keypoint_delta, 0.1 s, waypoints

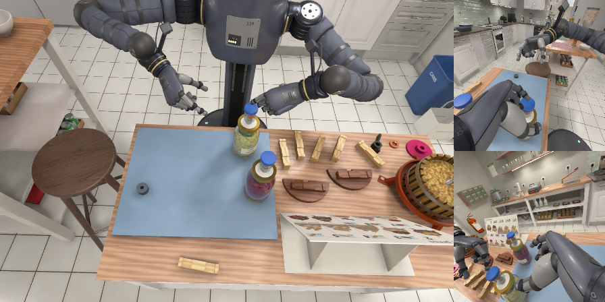R -44 548 512, 82 57 3, 3 0 -100, 54, tips 15 -1 124, 15 94 126, 6 43 74, -10 41 66, -21 39 59. L 137 579 557, -33 77 55, 86 0 51, 36, tips 15 -12 124, 14 -81 125, 6 -43 74, -10 -40 66, -22 -39 60. Base. Camera 874, 4 85 53, 100 -4 0

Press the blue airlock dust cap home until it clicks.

R500500500t500500500i500500500m500500499r500500499l500500500 L500500500503501502496501498t499500500i500500500m500500499r500499499l500500500 B500500500
